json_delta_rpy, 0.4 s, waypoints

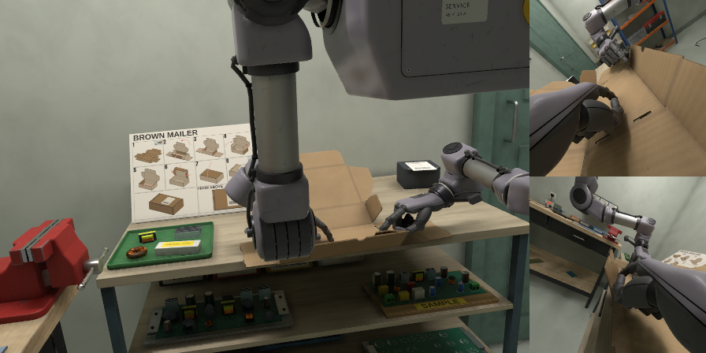R 330 -102 858, -19 42 -89, 10 91 41, 0, tips 32 78 94, 27 111 121, 5 40 64, -11 37 59, -27 36 54. L 396 121 847, 2 -19 -98, -13 97 -19, 0, tips 33 -78 95, 27 -111 121, 5 -40 64, -11 -37 59, -27 -36 54. Base. Camera -489 296 1268, 96 -9 -25, -12 -99 -8

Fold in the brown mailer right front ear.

{"right": {"position": {"x": 19.3, "y": -50.3, "z": 24.0}, "rotation": {"roll": -2.6, "pitch": -11.3, "yaw": -15.1}, "thumb": {"thumb_x": 0.7, "thumb_y": 0.7, "thumb_z": 0.6}, "index": {"index_x": -0.1, "index_y": 0.1, "index_z": 0.3}, "middle": {"middle_x": 0.0, "middle_y": 0.0, "middle_z": -0.1}, "ring": {"ring_x": 0.0, "ring_y": 0.1, "ring_z": 0.6}, "little": {"little_x": 0.3, "little_y": -0.1, "little_z": 0.7}}, "left": {"position": {"x": -5.9, "y": 6.7, "z": -13.2}, "rotation": {"roll": 3.5, "pitch": 0.3, "yaw": 0.0}, "thumb": {"thumb_x": 0.0, "thumb_y": 0.1, "thumb_z": 0.3}, "index": {"index_x": -2.8, "index_y": 32.4, "index_z": 5.5}, "middle": {"middle_x": 0.0, "middle_y": 0.1, "middle_z": 0.3}, "ring": {"ring_x": 0.2, "ring_y": 0.8, "ring_z": 0.6}, "little": {"little_x": 0.3, "little_y": -0.1, "little_z": 0.5}}, "base": {"forward": -0.1, "left": 0.2, "turn_left": 0.0}}
